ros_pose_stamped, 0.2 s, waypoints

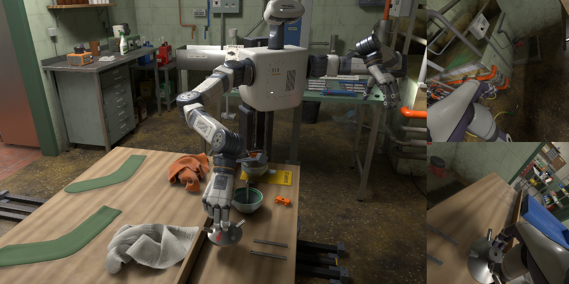R 701 -520 90, 0 0 -100, 81 -58 0, 26, tips 15 26 124, 24 67 126, 7 67 125, -10 40 59, -21 40 53. L 467 209 285, 0 0 -100, -100 0 0, 96, tips 15 12 123, 21 -106 124, 4 -106 125, -13 -107 122, -28 -104 102. Base. Camera 1374 -791 662, -86 31 -41, 35 94 -2
right_pose: {position: {x: 0.7012, y: -0.5197, z: 0.0905}, orientation: {x: -0.890, y: -0.457, z: 0.002, w: 0.002}}
right_gripper: {position: 0.0265}
right_thumb: {thumb_x: 0.0146, thumb_y: 0.0255, thumb_z: 0.1244}
right_index: {index_x: 0.0239, index_y: 0.0666, index_z: 0.1255}
right_middle: {middle_x: 0.0065, middle_y: 0.0673, middle_z: 0.1248}
right_ring: {ring_x: -0.0097, ring_y: 0.0404, ring_z: 0.0588}
right_little: {little_x: -0.0212, little_y: 0.0399, little_z: 0.0532}
left_pose: {position: {x: 0.4674, y: 0.2088, z: 0.2855}, orientation: {x: 0.707, y: -0.707, z: 0.000, w: 0.001}}
left_gripper: {position: 0.0960}
left_thumb: {thumb_x: 0.0151, thumb_y: 0.0120, thumb_z: 0.1231}
left_index: {index_x: 0.0211, index_y: -0.1057, index_z: 0.1242}
left_middle: {middle_x: 0.0040, middle_y: -0.1062, middle_z: 0.1253}
left_ring: {ring_x: -0.0125, ring_y: -0.1069, ring_z: 0.1215}
left_little: {little_x: -0.0281, little_y: -0.1044, little_z: 0.1022}
base: {forward: 0.0000, left: 0.0000, turn_left: 0.000}

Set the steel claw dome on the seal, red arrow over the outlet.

right_pose: {position: {x: 0.6718, y: -0.4921, z: 0.1244}, orientation: {x: -0.951, y: -0.310, z: 0.001, w: 0.000}}
right_gripper: {position: 0.0117}
right_thumb: {thumb_x: 0.0169, thumb_y: 0.0466, thumb_z: 0.1184}
right_index: {index_x: 0.0222, index_y: 0.0554, index_z: 0.1222}
right_middle: {middle_x: 0.0062, middle_y: 0.0604, middle_z: 0.1222}
right_ring: {ring_x: -0.0097, ring_y: 0.0413, ring_z: 0.0569}
right_little: {little_x: -0.0210, little_y: 0.0403, little_z: 0.0519}
left_pose: {position: {x: 0.4669, y: 0.2095, z: 0.2856}, orientation: {x: 0.707, y: -0.707, z: 0.000, w: 0.000}}
